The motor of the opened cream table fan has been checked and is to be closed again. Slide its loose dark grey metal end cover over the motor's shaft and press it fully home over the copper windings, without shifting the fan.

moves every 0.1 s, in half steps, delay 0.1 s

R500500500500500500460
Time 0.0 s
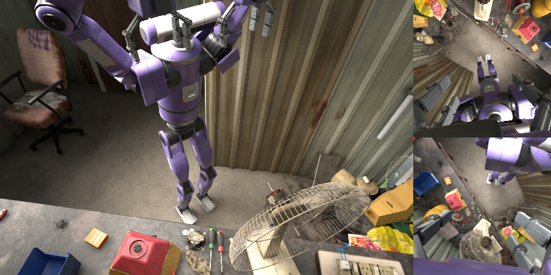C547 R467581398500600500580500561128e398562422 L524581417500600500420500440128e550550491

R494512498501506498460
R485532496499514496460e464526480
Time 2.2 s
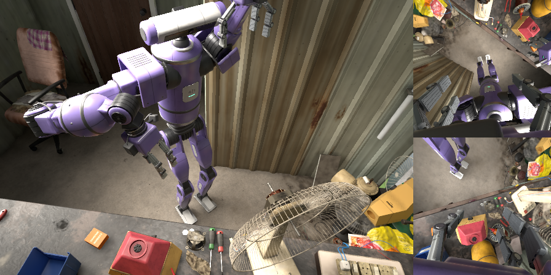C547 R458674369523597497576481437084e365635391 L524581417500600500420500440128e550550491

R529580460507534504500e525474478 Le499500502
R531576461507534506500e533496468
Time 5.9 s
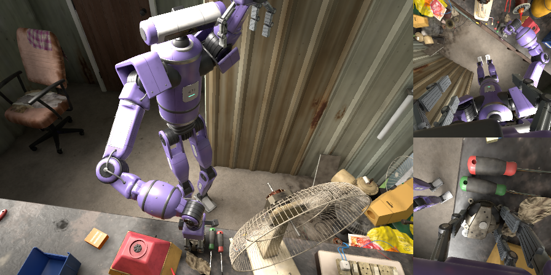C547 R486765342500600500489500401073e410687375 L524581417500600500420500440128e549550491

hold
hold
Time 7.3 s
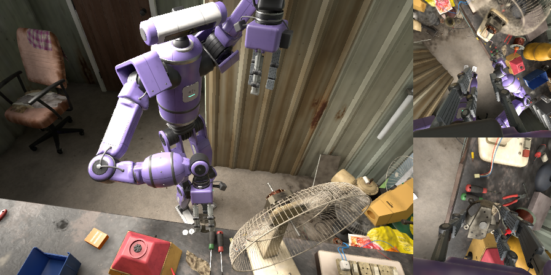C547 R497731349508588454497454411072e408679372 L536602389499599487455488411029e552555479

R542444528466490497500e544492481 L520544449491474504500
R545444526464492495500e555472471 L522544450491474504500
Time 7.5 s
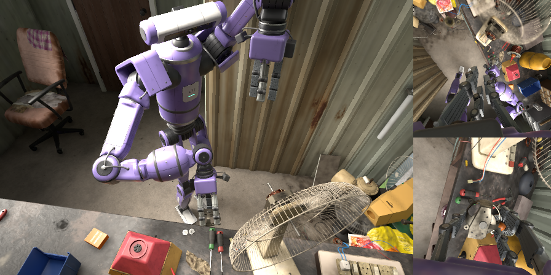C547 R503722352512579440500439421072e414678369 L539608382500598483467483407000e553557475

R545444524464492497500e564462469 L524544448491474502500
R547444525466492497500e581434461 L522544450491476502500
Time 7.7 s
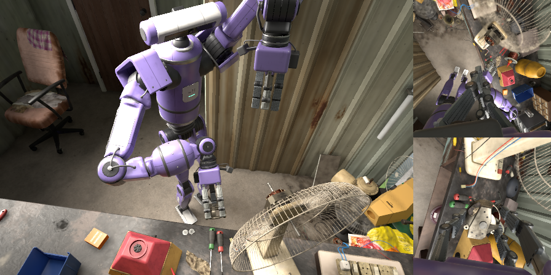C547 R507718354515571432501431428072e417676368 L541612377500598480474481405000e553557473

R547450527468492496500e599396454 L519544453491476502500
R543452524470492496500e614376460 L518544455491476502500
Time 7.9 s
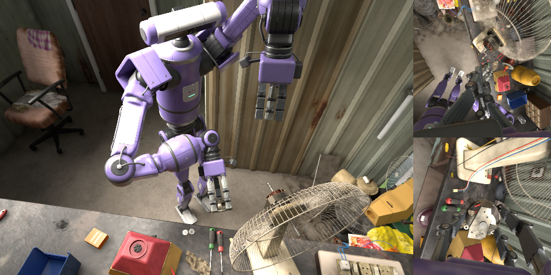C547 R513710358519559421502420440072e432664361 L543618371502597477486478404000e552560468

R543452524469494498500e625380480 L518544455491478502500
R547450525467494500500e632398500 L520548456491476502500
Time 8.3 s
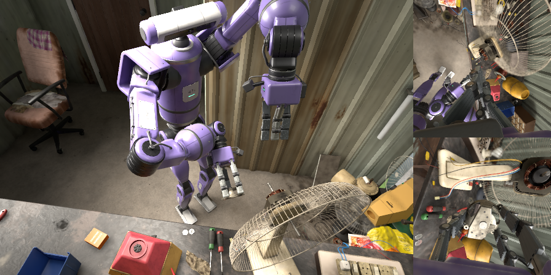C547 R523700363525537410502407463072e459641360 L548628361505596472504472404000e551563462

R540464521473494499500e644382551 L513538466494482500500
R545456518469494498500e654376582 L516542465492478500500
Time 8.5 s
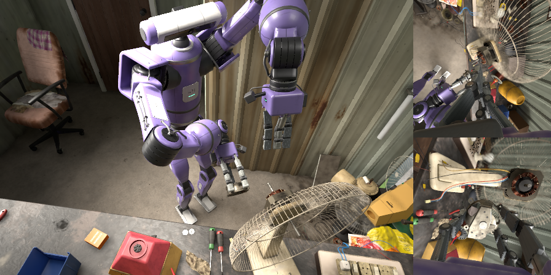C547 R528696366528527408502404473072e474629365 L549632357507595471511470405000e551565459

R553450520468494498500e650392606 L517548461491476502500
R557448517468494498500e626422610 L517556461491476504500
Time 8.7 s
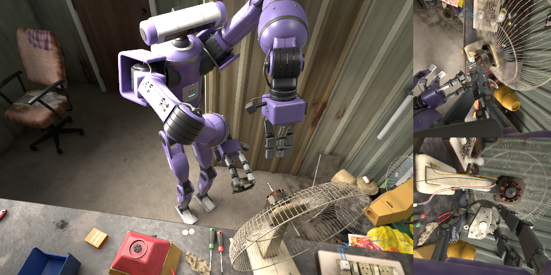C547 R532692367531517406501402482072e483622370 L550636354509595469517468407000e550565458

R559450512468494498500e597446602 L515558460491476502500e502530468
R555456496480496499500e562450585 L515558459494484500500
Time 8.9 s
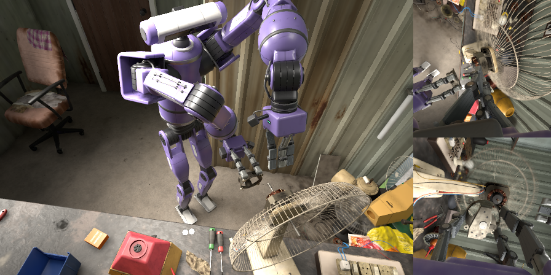C547 R540684369534501406500400498072e501611388 L553644348511594467528465411000e550570452

R548466482e533446563 L513564460
R534478472e510462532 L513562466
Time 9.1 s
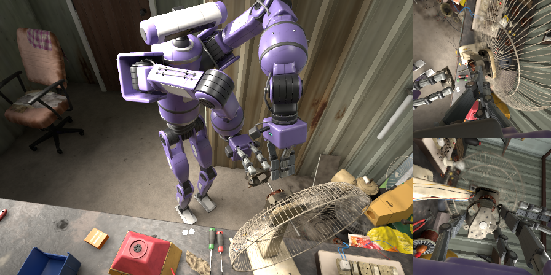C547 R545680367534498406500400502072e505605395 L554651344512593466531464412000e550575447

R523490469e497482505 L509550473
R513496474e493494496 L505536481
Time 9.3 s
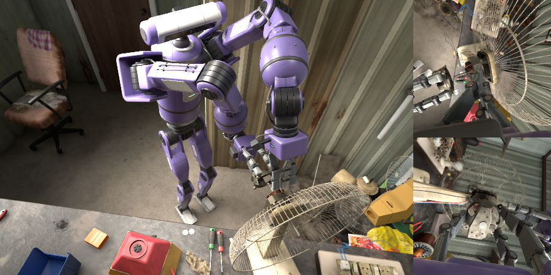C547 R548679363534499406500400501072e505602396 L556656341512593466530464412000e551579444

R507498481 L504528486
R502500492500500500500 L502516494
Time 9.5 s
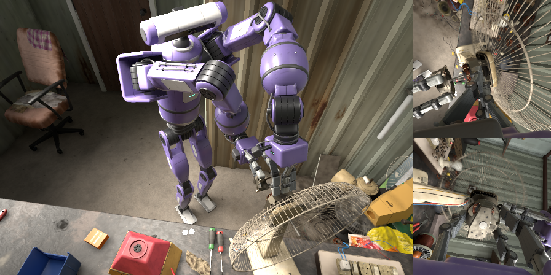C547 R549679362534499406500400501072e505602396 L556659340512593466530464412000e551580443

hold
hold
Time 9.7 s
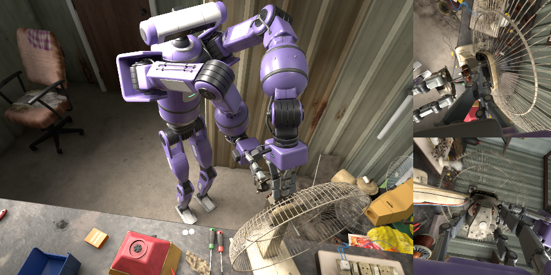C547 R549679361534499406500400501072e505602395 L556660339512593466530464412000e551581442

L500498500500498500500
R500500500
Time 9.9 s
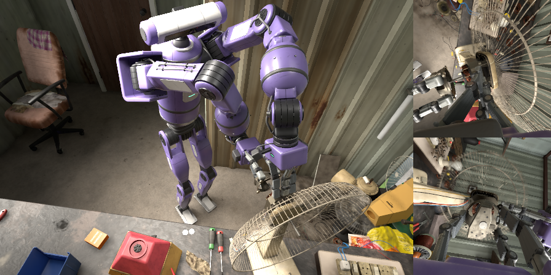C547 R549679361534499406500400501072e505602395 L556660339512593466530464412000e551581442

L500500500
hold
hold
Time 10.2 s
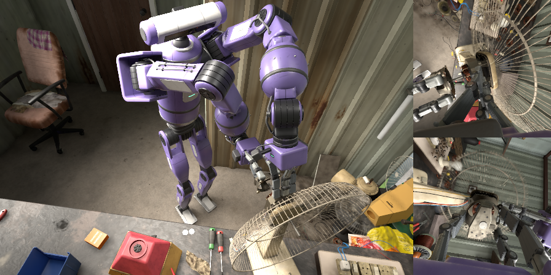C547 R549679361534499406500400501072e504602395 L556660339512593466531464412000e551581442

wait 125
R502496494
R501494488 L500502500
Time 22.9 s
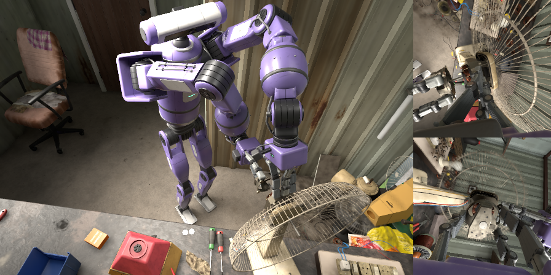C547 R549679361534499406500400501072e504602395 L556660339512593466531464412000e551581442

R502496486499500498500 L501504498
R503498488
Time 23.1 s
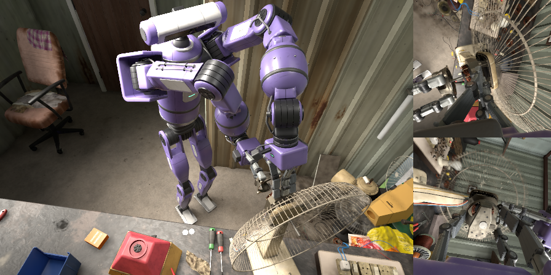C547 R549678359534499406500400501072e504602395 L556660339512593466531464412000e551581441

R505500491 L501504498498500499500
R505500491
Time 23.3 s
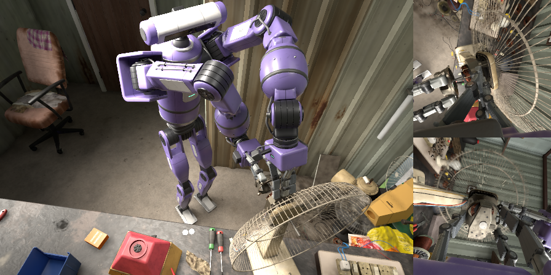C547 R550678358534498406499400502072e504602394 L556661339512593466531464412000e551581441

R503500490 L499502502
R503500488 L500502500
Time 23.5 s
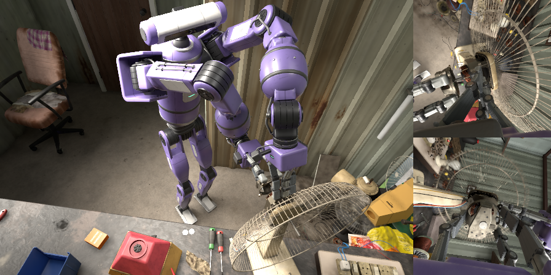C547 R550679357534498406499400502072e503602394 L556661339512593465531463412000e551581442

R503500488 L500504500
R503500490 L500504500
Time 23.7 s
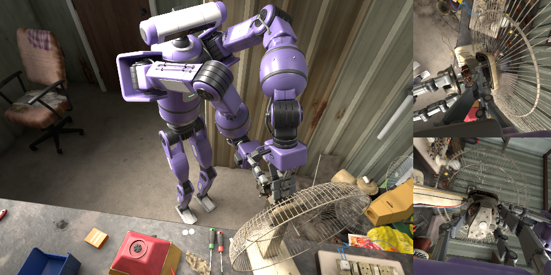C547 R550678356534498406499400501072e503602394 L556661339512593465531463412000e551581441

R502500494
L500500500
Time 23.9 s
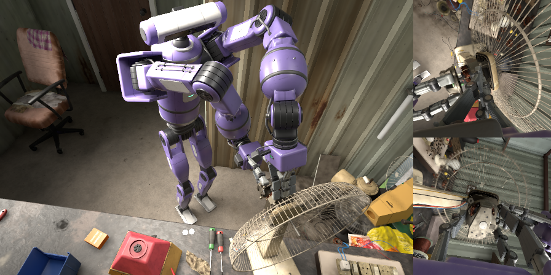C547 R551679355534498406499400502072e503602393 L556662339512593465531463412000e551581441

hold
hold
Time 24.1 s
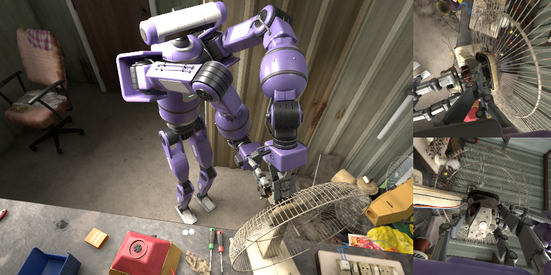C547 R551679355534498406499400502072e503602393 L556662339512593465531463412000e551581441

hold
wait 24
R503498490 L500506500
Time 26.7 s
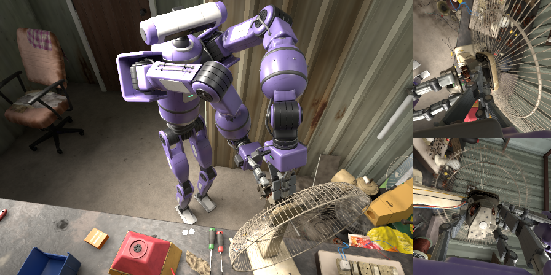C547 R551679355534498406499400501072e503602393 L556662339512593465531463412000e551582441

R507498481 L500514500
R509500475 L500518500
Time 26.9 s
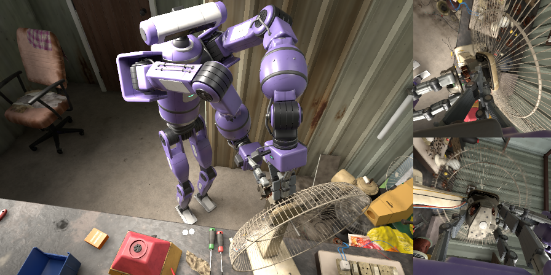C547 R551678353534498406499400502072e502602393 L556663339512593465531463412000e551582441

R509500475 L500516500
R508502477 L500520500
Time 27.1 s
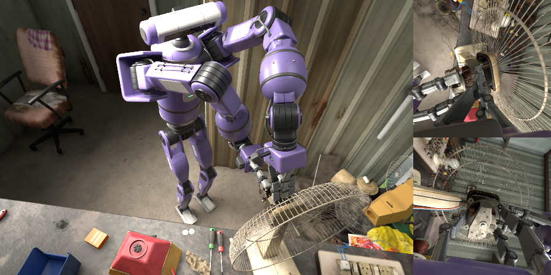C547 R552678351534498406499400502072e502602392 L556664339513593465531463413000e551582441

R508502479 L501526498
R508502479 L501528498
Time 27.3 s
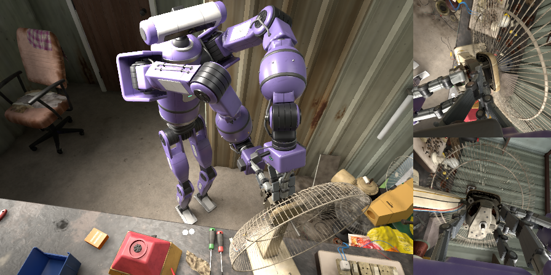C547 R553679349534498406499400502072e501603392 L556664339513592464531462413000e551582441

R508502477 L501530498
R507504475 L501532498
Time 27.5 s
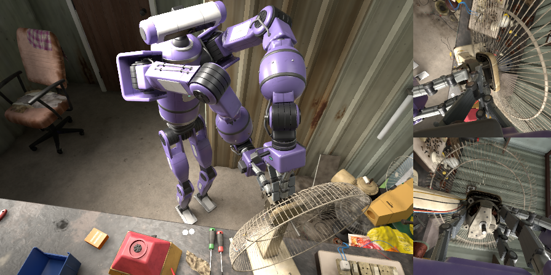C547 R554679347534498406499400502072e501603391 L556664339513592464531461413000e551582441

R510506470 L501534498
R512506462 L501536498
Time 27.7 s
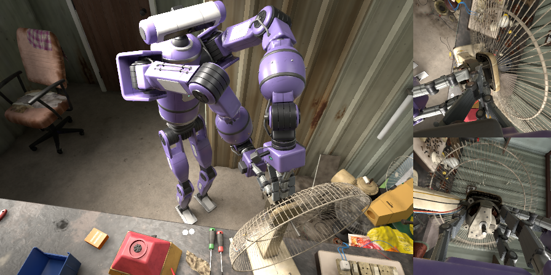C547 R554679347534498406499400502072e501604391 L556664339513592463531461413000e551583441

R513508458502500501500 L501538498
R513508458
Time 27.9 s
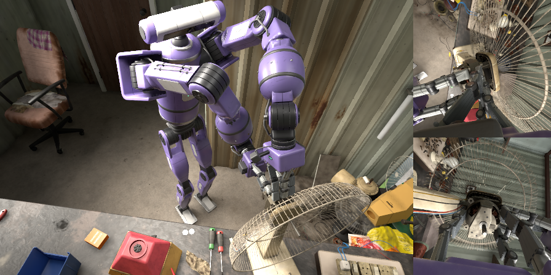C547 R554679347534497406499400502073e501604391 L556664339513592462531460414000e551583441

hold
R510506470 L501536496
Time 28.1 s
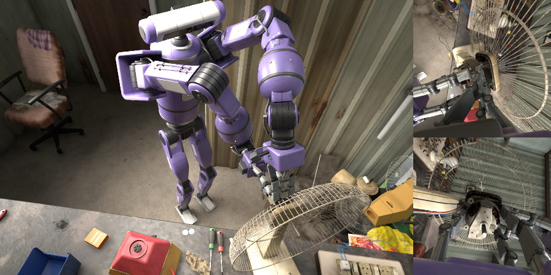C547 R554679347534497406499400502073e501604391 L556664339513591462531460414000e551583441

R505504481 L501532496
R503502490 L501530498
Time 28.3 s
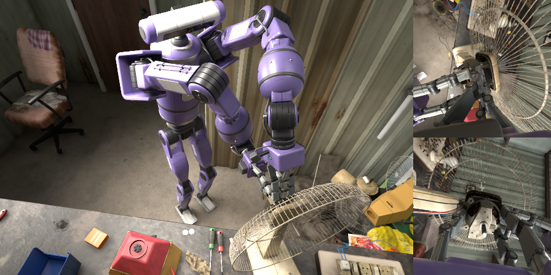C547 R554679347534497406499400502073e501604391 L556664339513592462531460414000e551583441

R500500500 L501526498
R499500504 L501524498
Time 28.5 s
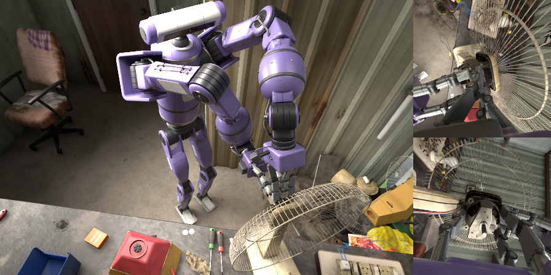C547 R554679347534497406499400502072e501603391 L556664339513592463531461413000e551582441

R496500507
hold
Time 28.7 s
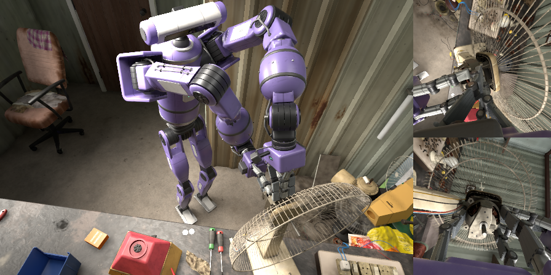C547 R554679347534498406499400502072e501603391 L556664339513592464531462413000e551582441

hold
L500524500
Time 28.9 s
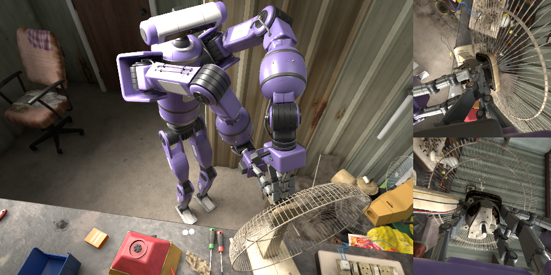C547 R554679347534498406499400502072e501603391 L556664339513592464531462413000e551582441

hold
hold
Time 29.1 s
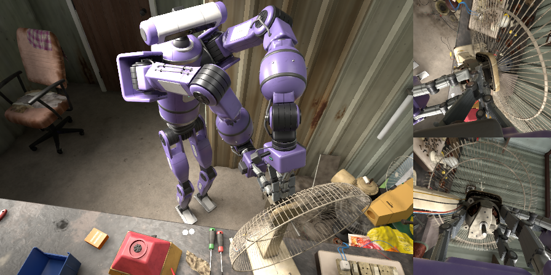C547 R554679347534498406499400502072e501603391 L556664339513592464531462413000e551582441

R498500508502500501513
hold
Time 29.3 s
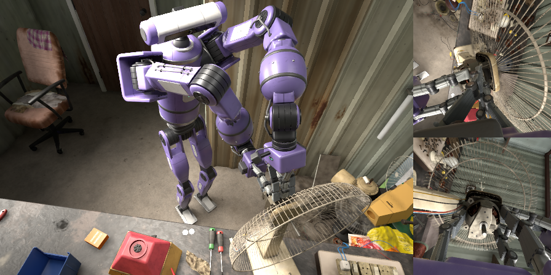C547 R554679347534498406499400502072e501603391 L556664338513592464531462413000e551582441

hold
hold
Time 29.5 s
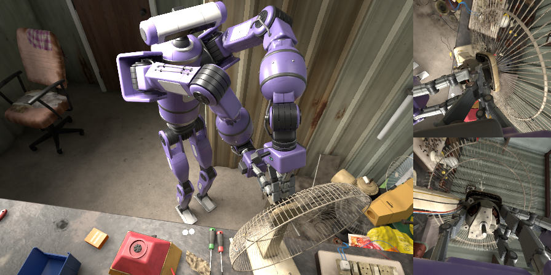C547 R554679347534498406499400502076e501603391 L556664338513592464531462413000e551582441

hold
hold
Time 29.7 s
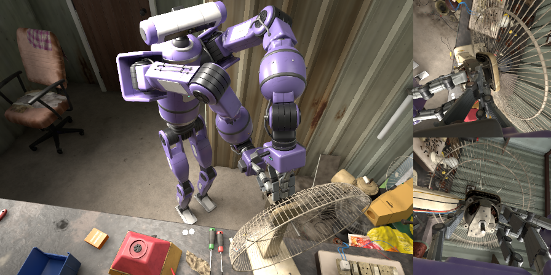C547 R553678348534498406499400502086e501602391 L556664339513592464531462413000e551582441

R499504498e502496507 L501520498
R494504513 L501500498
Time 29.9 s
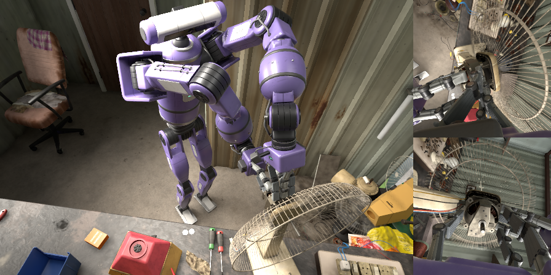C547 R553678348534498406499400501086e501602392 L556664339513592464531462413000e551582441

R489502532 L500474500
R481502557 L498442508
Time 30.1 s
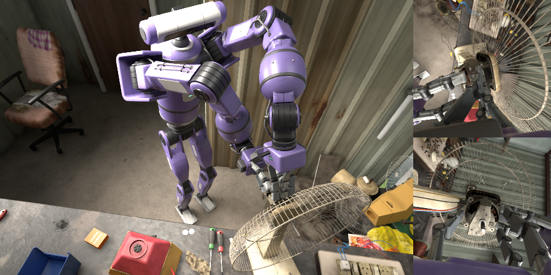C547 R552679350534499406499400501086e502602393 L556663339512593465531463412000e551582442

R473498578 L493420519
R471502587e527500532 L490420528
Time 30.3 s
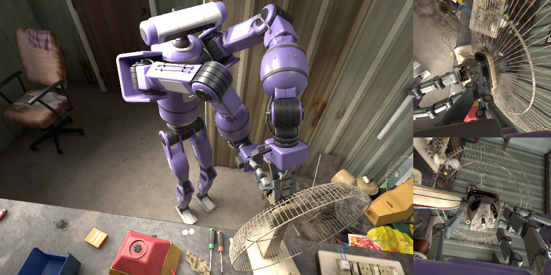C547 R551678355534499406499400501086e503601393 L556657339512593465531463412000e551580443

R473504580e540496552 L490430528
R483506557e538492560 L494448521e495470528
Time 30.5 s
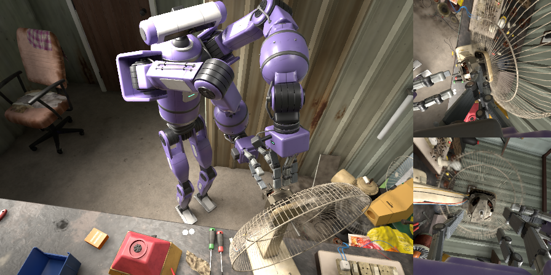C547 R547678365534499406499400501086e505601397 L555648342513593465531462413000e550575447

R490504537e530492551 L498464516e495478519
R493502517e517494531 L498480508e497488512
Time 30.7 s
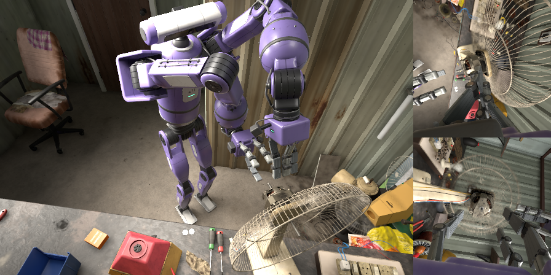C547 R545678372535498406499400501086e509600403 L554642345512593465531463413000e550572450

Le500500500
hold
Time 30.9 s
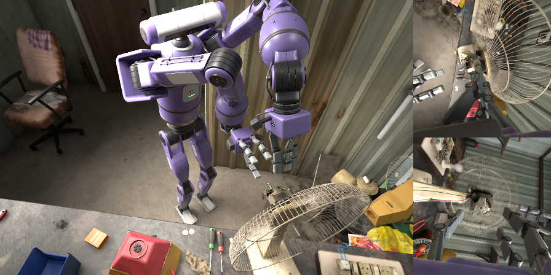C547 R544678374534498406499400501086e511599407 L554639347512593465531463412000e549570451

hold
hold
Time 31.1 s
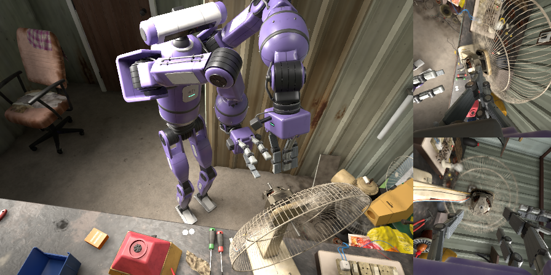C547 R544678374534498406499400501086e511599407 L554639346512593465531463412000e549570451

hold
R499504502
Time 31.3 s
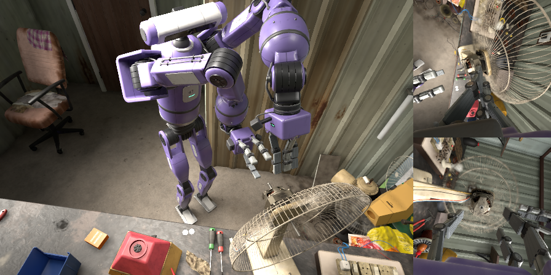C547 R544678374534498406499400501086e511599407 L554639346512593465531463412000e549570451

R500506500 L501504498
hold
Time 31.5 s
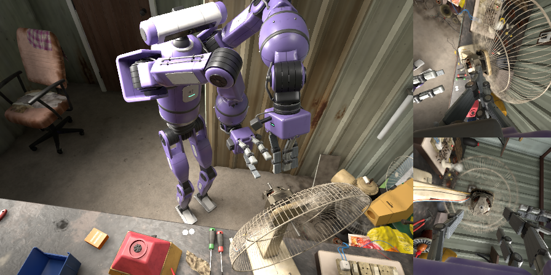C547 R544678374534498406499400501086e512600407 L554639346512593465531463412000e549570451

L501504498
hold
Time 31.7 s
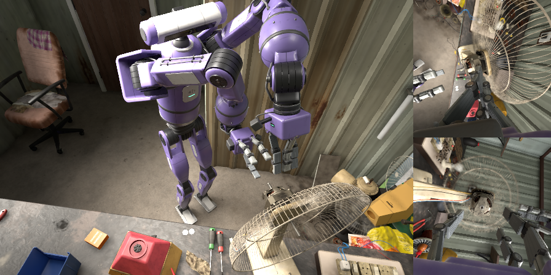C547 R544678374534498406499400501086e512600407 L554639346512593465531463412000e549570451

hold
hold
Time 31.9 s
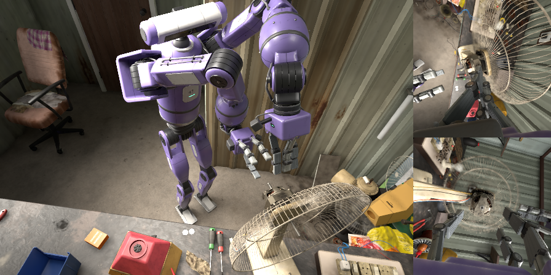C547 R544678374534498406499400501086e512600407 L554639346512593465531463412000e549570451

hold
hold
